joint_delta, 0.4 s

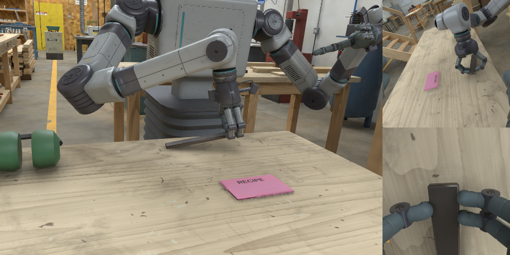R joints 52 33 -46 110 -117 102 -113, 453 -68 33, 3 20 -98, 98 -17 0, 24, tips 0 -22 129, 12 19 130, -12 19 130. L joints 24 38 18 125 120 -86 30, 471 218 285, 9 -98 -18, -91 -1 -42, 126, tips 0 75 145, 12 -74 147, -12 -74 147. Torso joints 240. Camera 1169 -479 301, -88 36 -29, 36 93 6

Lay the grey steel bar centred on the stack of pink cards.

R407595640562615365470485t500514492i500487494m500487494 L499500500499500500499500
